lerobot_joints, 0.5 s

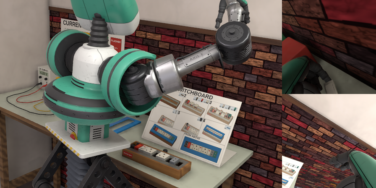R joints 122 37 -70 86 -97 105 -133, 475 -148 607, 0 0 -100, 100 0 0, 96, tips 15 -12 123, 21 106 124, 4 106 125, -13 107 122, -28 104 102. L joints 37 49 -44 68 20 -62 103, 569 495 31, 29 -8 -96, -26 -96 0, 26, tips 15 -17 125, 15 -72 126, 7 -43 74, -10 -40 66, -21 -39 60. Torso joints 353. Base. Camera -579 -997 744, 59 75 -31, 80 -60 6
{"right_j1.pos": 122.4, "right_j2.pos": 37.0, "right_j3.pos": -70.3, "right_j4.pos": 85.7, "right_j5.pos": -96.6, "right_j6.pos": 105.2, "right_j7.pos": -133.0, "right_grip.pos": 100, "right_thumb_x.pos": 14.9, "right_thumb_y.pos": -12.0, "right_thumb_z.pos": 123.1, "right_index_x.pos": 21.1, "right_index_y.pos": 105.6, "right_index_z.pos": 124.2, "right_middle_x.pos": 3.9, "right_middle_y.pos": 106.3, "right_middle_z.pos": 125.3, "right_ring_x.pos": -12.6, "right_ring_y.pos": 106.7, "right_ring_z.pos": 121.6, "right_little_x.pos": -28.1, "right_little_y.pos": 104.4, "right_little_z.pos": 102.2, "left_j1.pos": 36.5, "left_j2.pos": 49.2, "left_j3.pos": -43.6, "left_j4.pos": 67.7, "left_j5.pos": 19.8, "left_j6.pos": -61.6, "left_j7.pos": 102.8, "left_grip.pos": 27, "left_thumb_x.pos": 15.0, "left_thumb_y.pos": -16.5, "left_thumb_z.pos": 124.5, "left_index_x.pos": 14.8, "left_index_y.pos": -72.1, "left_index_z.pos": 125.8, "left_middle_x.pos": 6.6, "left_middle_y.pos": -43.5, "left_middle_z.pos": 73.7, "left_ring_x.pos": -10.0, "left_ring_y.pos": -40.3, "left_ring_z.pos": 65.7, "left_little_x.pos": -21.3, "left_little_y.pos": -39.4, "left_little_z.pos": 59.8, "t1.pos": 353.1, "forward.pos": 0.0, "left.pos": 0.0, "turn_left.pos": 0.0}

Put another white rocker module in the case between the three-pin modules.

{"right_j1.pos": 122.4, "right_j2.pos": 37.0, "right_j3.pos": -70.2, "right_j4.pos": 85.8, "right_j5.pos": -96.6, "right_j6.pos": 105.3, "right_j7.pos": -133.0, "right_grip.pos": 100, "right_thumb_x.pos": 14.9, "right_thumb_y.pos": -12.0, "right_thumb_z.pos": 123.1, "right_index_x.pos": 21.1, "right_index_y.pos": 105.6, "right_index_z.pos": 124.3, "right_middle_x.pos": 3.9, "right_middle_y.pos": 106.3, "right_middle_z.pos": 125.3, "right_ring_x.pos": -12.6, "right_ring_y.pos": 106.7, "right_ring_z.pos": 121.6, "right_little_x.pos": -28.2, "right_little_y.pos": 104.3, "right_little_z.pos": 102.2, "left_j1.pos": 36.6, "left_j2.pos": 51.5, "left_j3.pos": -42.3, "left_j4.pos": 72.0, "left_j5.pos": 21.3, "left_j6.pos": -64.8, "left_j7.pos": 102.1, "left_grip.pos": 10, "left_thumb_x.pos": 16.1, "left_thumb_y.pos": -37.2, "left_thumb_z.pos": 120.3, "left_index_x.pos": 17.2, "left_index_y.pos": -52.8, "left_index_z.pos": 120.4, "left_middle_x.pos": 6.6, "left_middle_y.pos": -43.6, "left_middle_z.pos": 68.5, "left_ring_x.pos": -10.0, "left_ring_y.pos": -40.3, "left_ring_z.pos": 60.6, "left_little_x.pos": -20.6, "left_little_y.pos": -39.9, "left_little_z.pos": 55.2, "t1.pos": 353.1, "forward.pos": 0.0, "left.pos": 0.0, "turn_left.pos": 0.0}
